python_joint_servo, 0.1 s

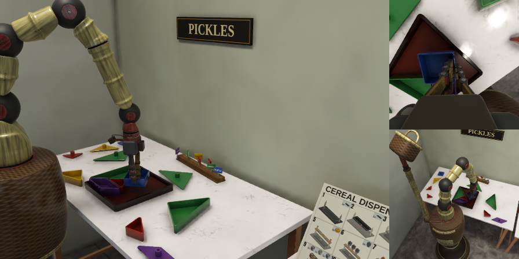R joints 36 12 45 103 4 20 22, 394 -255 95, 2 1 -100, -88 -48 -2, 3. Torso joints 329. Base. Camera -626 -1242 757, 79 53 -31, 56 -83 -1
arm.servo_j([0.627, 0.207, 0.782, 1.799, 0.068, 0.342, 0.381])
arm.gripper.move(0.003)
torso.move(0.329)
base.move(0.000, 0.000, 0.000)

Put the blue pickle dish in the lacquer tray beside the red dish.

arm.servo_j([0.623, 0.207, 0.783, 1.800, 0.074, 0.339, 0.380])
arm.gripper.move(0.000)
